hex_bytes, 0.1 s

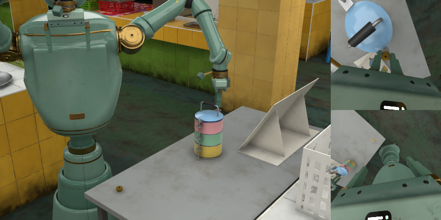R -317 333 1299, 0 100 0, -98 0 -19, 110. L 217 671 1626, -1 100 0, -5 0 100, 24. Base. Camera 1661, -1 40 92, 100 1 0

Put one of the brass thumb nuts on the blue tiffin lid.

8008008008008008000007FB7FD822800800800FEE800800800
